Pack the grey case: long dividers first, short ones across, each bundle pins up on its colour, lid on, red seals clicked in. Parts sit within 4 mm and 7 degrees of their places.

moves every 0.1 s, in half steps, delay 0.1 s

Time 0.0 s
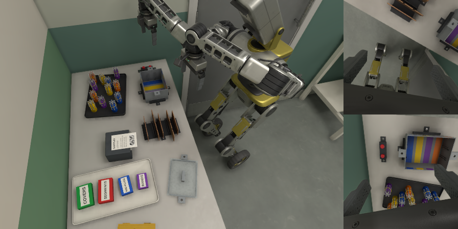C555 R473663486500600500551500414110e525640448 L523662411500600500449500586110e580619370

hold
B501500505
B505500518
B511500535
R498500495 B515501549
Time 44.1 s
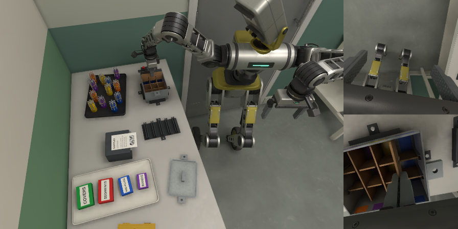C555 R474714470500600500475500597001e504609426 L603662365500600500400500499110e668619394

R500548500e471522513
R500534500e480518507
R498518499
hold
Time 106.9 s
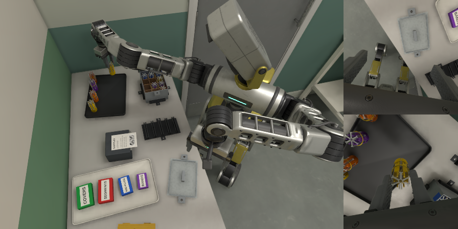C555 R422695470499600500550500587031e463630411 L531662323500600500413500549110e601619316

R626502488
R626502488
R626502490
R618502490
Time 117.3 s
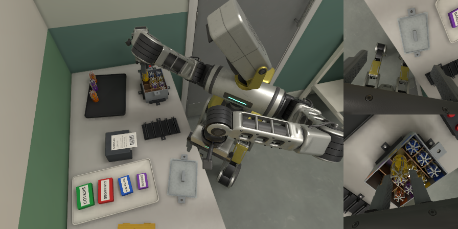C555 R467698463500600500526500596031e481612399 L531662323500600500413500549110e602619316

R500562500
R500562500
R500552500
R500536500
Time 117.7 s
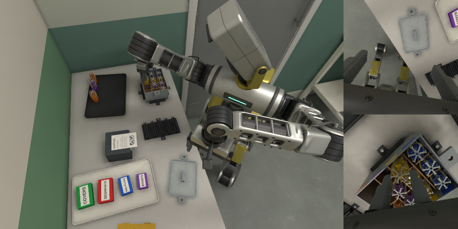C555 R467711463500600500526500596031e475614404 L531662323500600500413500549110e602619316

R500516500
hold
R500502500
hold
R500502500500500498510
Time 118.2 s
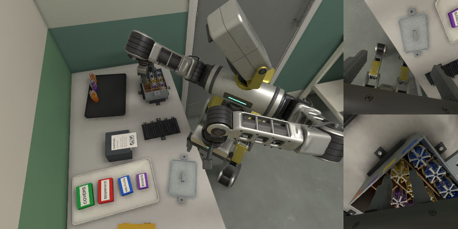C555 R467715463500600500526500596031e474615407 L531662323500600500413500549110e602619316

R500502500500500498504
R500500500
R500484500
R496468498
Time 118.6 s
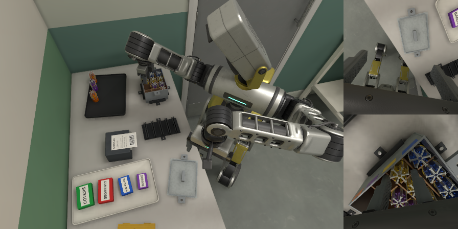C555 R467715463501600500526500596035e473616406 L531662323500600500413500549110e601619316

R478464492500498502500
R452468484500496500500
R420480474500488500500
R394492466500482500500
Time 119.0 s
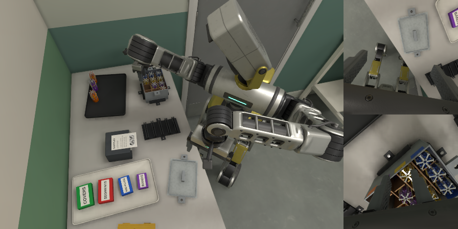C555 R460708460500600500524500597035e476615401 L531662323500600500413500549110e601619316

R382498462500478500500
R380500460500476500500
R380502460500476500500
R378502462498476500500
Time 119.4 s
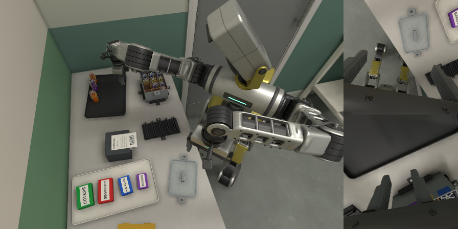C555 R434707452501600501507499600035e473621398 L531662323500600500413500549110e601619316

R378500462498476502500
R382500464500476502500
R398500468500478502500
R416500474500482502500
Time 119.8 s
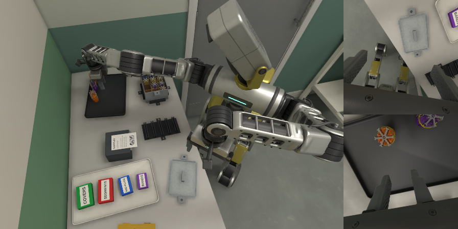C555 R409707443501600501489499599035e465630402 L531662323500600500413500549110e602619316

R440500482498488502500
R464502490498492502500
R482500496
hold
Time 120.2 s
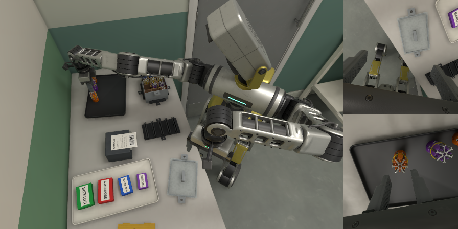C555 R397708440501600500481500598035e460637407 L531662323500600500413500549110e602619316

R500500500500500500500
hold
R500502500500500500505
R500510502
R500520502
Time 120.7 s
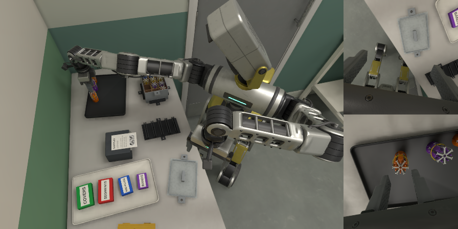C555 R397708439500600500481500598040e460637408 L531662323500600500413500549110e601619316

R500532500
R500538500
R500532502
R500520500
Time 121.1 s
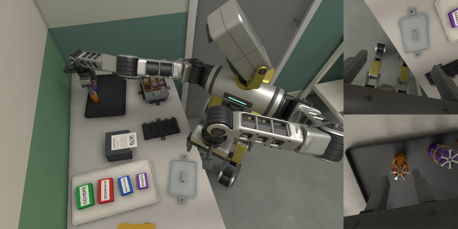C555 R397714440501600500481500598040e459640408 L531662323500600500413500549110e601619316

R500508500
hold
R500500500
hold
R500500500500500500488
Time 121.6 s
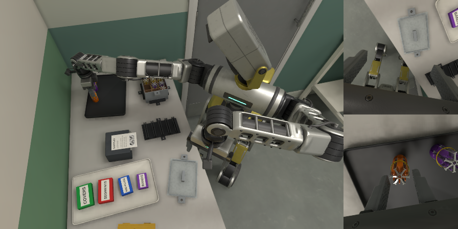C555 R397717440500600500481500598040e458642408 L531662323500600500413500549110e601619316

hold
R500498500
R500482500
R500462500500500500496
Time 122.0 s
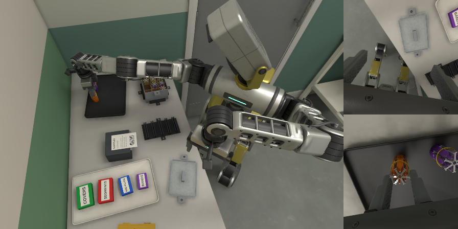C555 R397717440500600500481500598031e458642408 L531662323500600500413500549110e601619316

R500434498500498502500
R506416500500496500500
R530420502500488500500
R558438504500480500500
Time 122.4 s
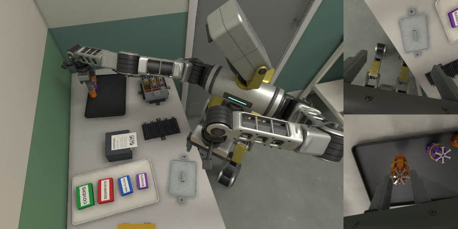C555 R398704440500600500479500598031e461635407 L531662323500600500413500549110e601619316

R592462506500472502500
R616482508500464502500
R626494510500460502500e572426472
R626500510500458500500e572430486
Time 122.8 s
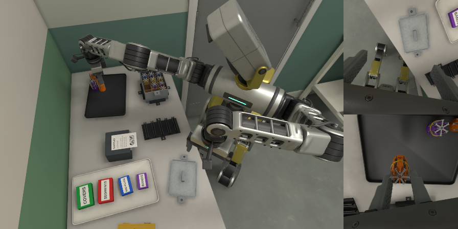C555 R416694441498600499460500591031e473620399 L531662323500600500413500549110e601619316

R626502510500458500500
R626502510500460500500
R628500508498460500500
R624500508498460500500
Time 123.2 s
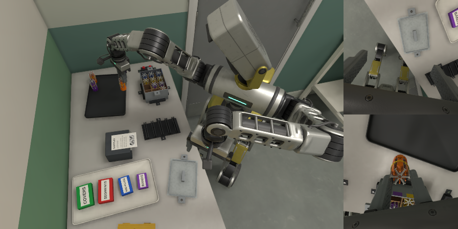C555 R444694443497600498434499575031e489606398 L531662323500600500413500549110e601619316

R608500508500464500500
R588502506500472500500
R560502504500480498500
R536500504500488498500e516496496
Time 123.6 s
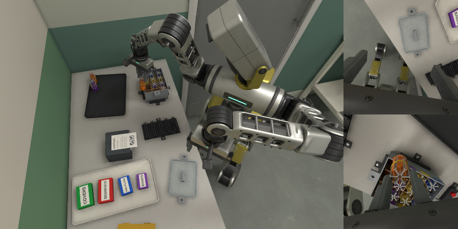C555 R467694445496600496417499555031e505596401 L531662323500600500413500549110e601619316

R516500502500494498500e504502492
Re500502496
hold
hold
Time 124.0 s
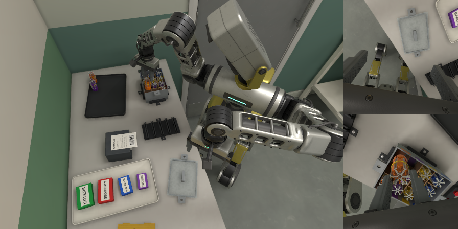C555 R472694445498600496413500550031e507596400 L531662323500600500413500549110e601619316

R500500500
R500502500
R500512500
R500522500
R500534500
R500544500
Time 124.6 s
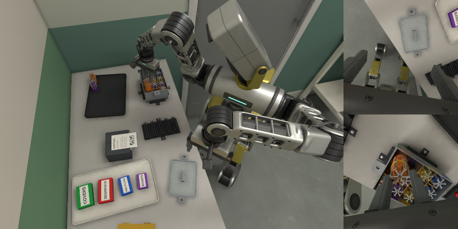C555 R472697445498600496414500550031e505596402 L531662323500600500413500549110e602619316

R500552500e460508522
R500554500e452514520
R500554502e454512530
R500550502e462508540
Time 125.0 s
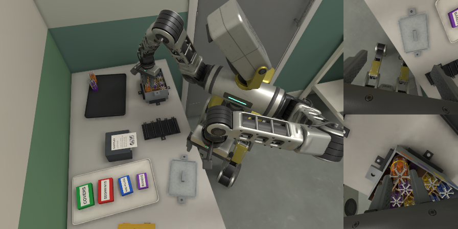C555 R472708445498600496414500550031e497598407 L531662323500600500413500549110e602619316

R500538500e470508532
R502524498e480508516
R502512498e490504506
Re496502502
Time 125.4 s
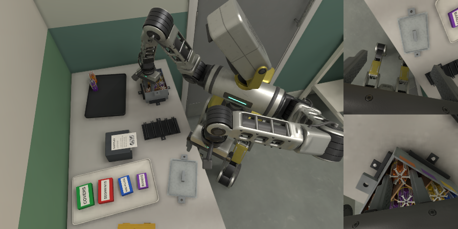C555 R472716445498600496413500550031e490600413 L531662323500600500413500549110e602619316

hold
hold
R500502500500500500510
R500502502500500500504
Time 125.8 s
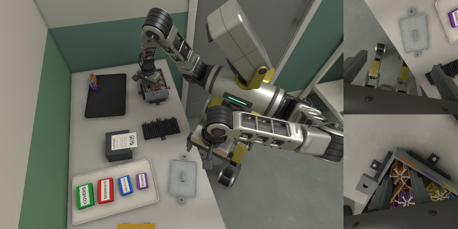C555 R472717445498600496413500550031e489600413 L531662323500600500413500549110e601619316

R500498502
R498484500
R496468500
R484460502500502500500
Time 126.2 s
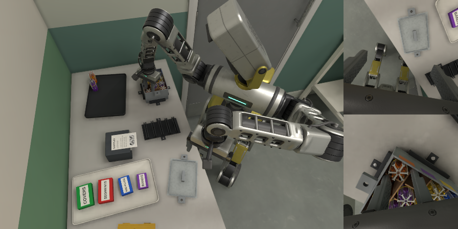C555 R472715445498600496413500550035e490600412 L531662323500600500413500549110e601619316

R464460506500504500500
R428472514502512500500
R398488518502522500500
R382498520500530500500
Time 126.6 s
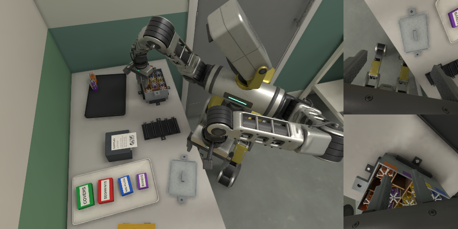C555 R461707447497600497417499556035e491602404 L531662323500600500413500549110e601619316

R378500522500534500500
R378500522502536498500
R378500522502538498500
R378502522502538500500
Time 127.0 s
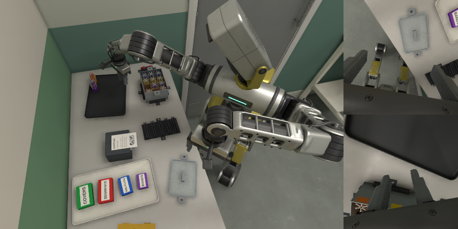C555 R434707452499600499434500575035e476614404 L531662323500600500413500549110e602619316

R378502522502536500500
R380500522500534500500
R384500520500534500500
R398502518500530502500
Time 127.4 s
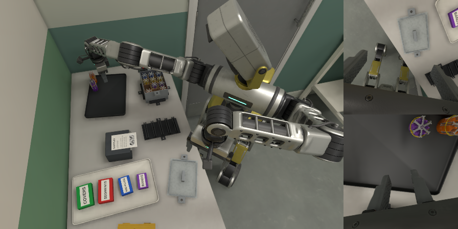C555 R408707457500600500457500590035e463629411 L531662323500600500413500549110e602619316

R414502516500526502500
R438500512500520502500
R462500508500512500500
R482500504
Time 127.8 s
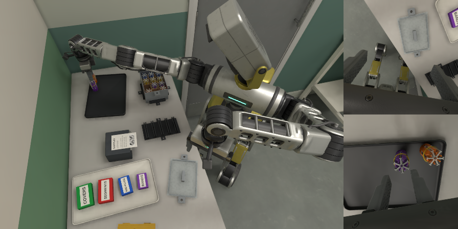C555 R392707459500600500473500596035e456643425 L531662323500600500413500549110e602619316

hold
R498500498500500502500
hold
R500500500500500502505
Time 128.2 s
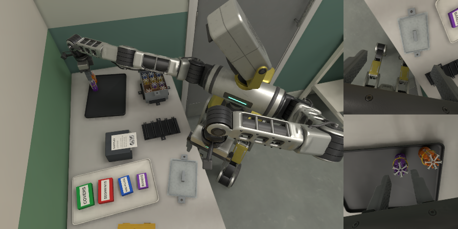C555 R391707460500600501474499597035e455645428 L531662323500600500413500549110e602619316

R500508502
R498518500
R500530500
R500536500498498500500
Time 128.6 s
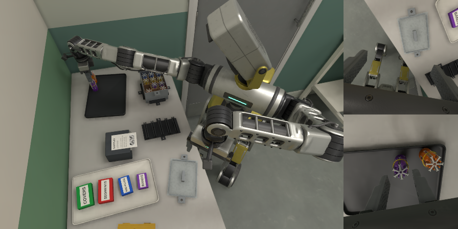C555 R390710460499600501474499597040e455646427 L531662323500600500413500549110e601619316

R500532500
R500522500
R500510500
hold
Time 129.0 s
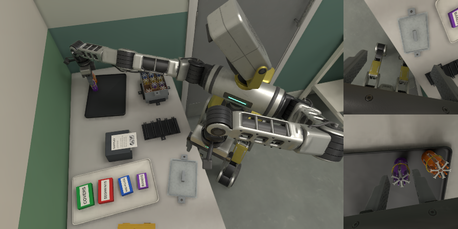C555 R390716460500600500473500596040e454649428 L531662323500600500413500549110e601619316

hold
R500500500500500500488
hold
hold
hold
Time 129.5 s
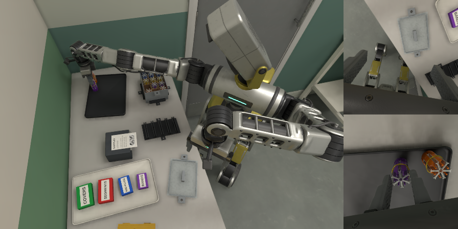C555 R390716460499600500473500596031e454649428 L531662323500600500413500549110e601619316

R500498500
R500484500500500500496
R500464500
R500434500
R506414498
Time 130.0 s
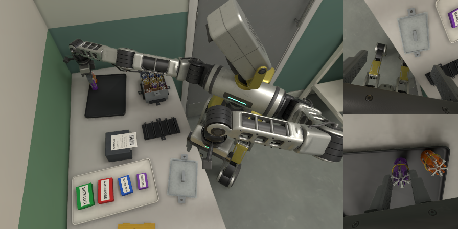C555 R390712460499600500473500596031e455647428 L531662323500600500413500549110e601619316

R530420496
R560438494
R586462492502498500500
R602482492502496498500
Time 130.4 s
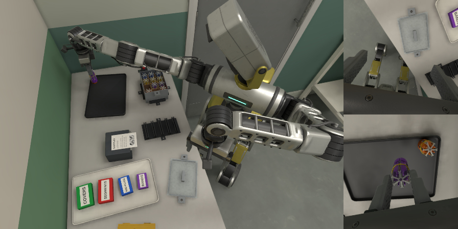C555 R397696459499600499473500596031e459635421 L531662323500600500413500549110e601619316

R612494490500496498500
R622500490500496498500
R630502488500496498500
R630502488500496498500
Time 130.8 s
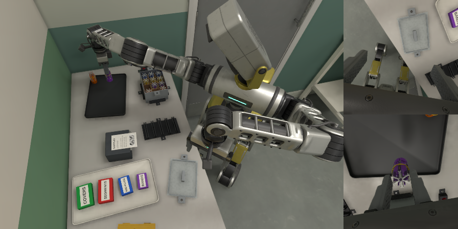C555 R421693457499600500471500596031e469621406 L531662323500600500413500549110e601619316

R630502488502496498500
R630502488502496496500
R620500490500496496500
R604500492
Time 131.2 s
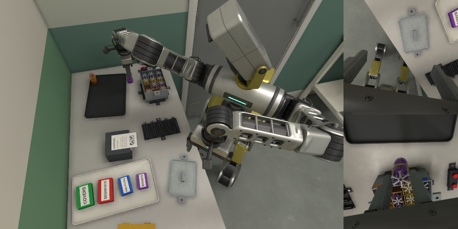C555 R449693454499600500468499595031e483612396 L531662323500600500413500549110e601619316

R580502494500498498500
R552502496
R526502498
R510500500
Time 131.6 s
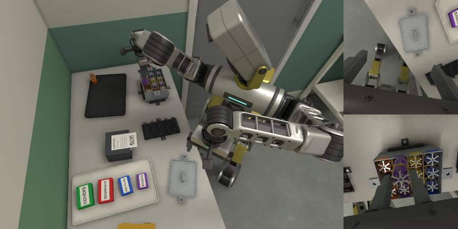C555 R467693453499600500467500594031e491607392 L531662323500600500413500549110e601619316

R502500500
hold
hold
R498514500500498500500
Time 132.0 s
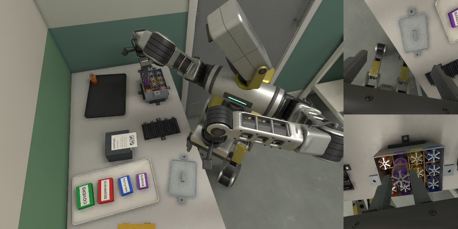C555 R468693453500600500467500594031e491607392 L531662323500600500413500549110e601619316

R498530498
R500546498
R500554500
R500560500
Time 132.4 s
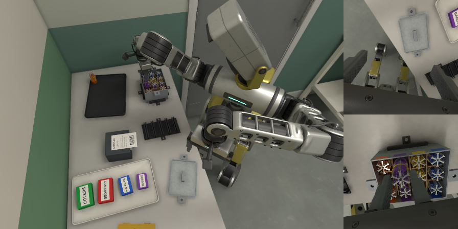C555 R468701453500600500466500594031e489608394 L531662323500600500413500549110e602619316

R500562500
R500550500
R500534500
R500516500
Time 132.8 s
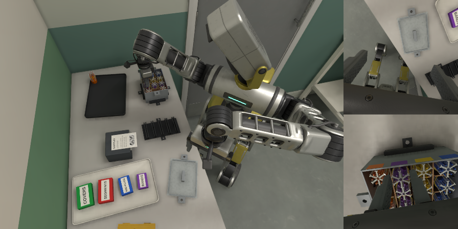C555 R468713453500600500466500594031e482610400 L531662323500600500413500549110e602619316

hold
R500500498
hold
R500500500500500500510
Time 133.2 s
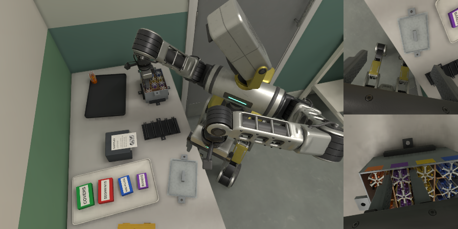C555 R468714452500600500466500594031e481610401 L531662323500600500413500549110e602619316

R500500500500500500503
R500498500
R500490500
R500478500
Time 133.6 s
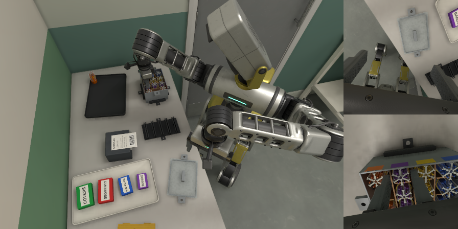C555 R468714452500600500466500594034e481610401 L531662323500600500413500549110e601619316

R500466500
R500460500
R500466500
R500478500
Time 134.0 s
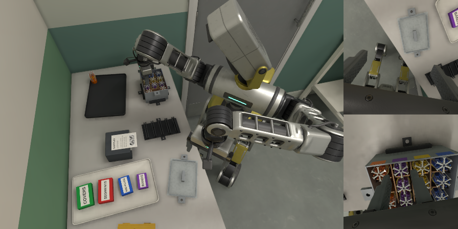C555 R468707452500600500466500594034e485609398 L531662323500600500413500549110e601619316

hold
hold
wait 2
B499500501
B500500506
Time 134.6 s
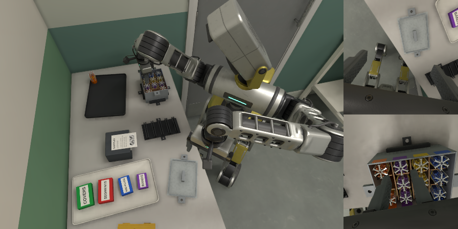C555 R468705453500600500466500594034e486608396 L531662323500600500413500549110e601619316

B501500516
B502500529
R500498498 B503500540
L502500500 B503500550
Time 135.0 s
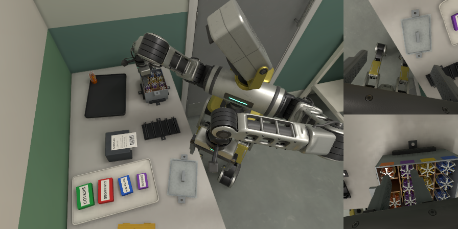C555 R466705447500600500462500592034e487608391 L535662320500600500411500545110e606619316

R500500498 L502500498 B503500559
B504500566
B505500571
B505501575
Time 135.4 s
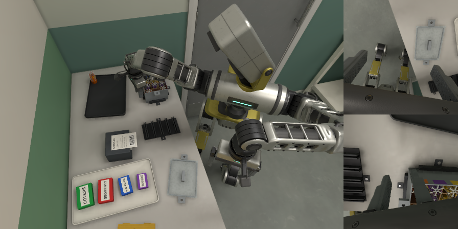C555 R461705425500600500446500584034e491608374 L551662312500600500404500529110e621619321

R500500500500498500500 B505501577
L502500501 B505500577
B505500574
B504500570
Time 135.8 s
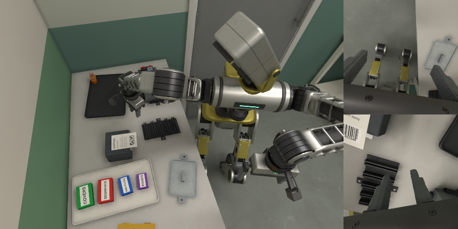C555 R460705394500600500427500569034e501608351 L574662305500600500400500506110e640619330

B504501564
B503500557
B503500547
L497500500 B502500537
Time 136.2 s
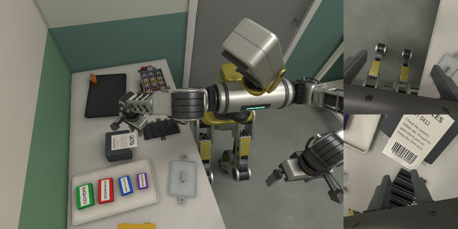C555 R465705368500600500415500553034e514608335 L594662304500600500401500486110e654619342

B502500526
R499500502 B501500515
R497500503500502500500 L497500500 B498500501
B488500485
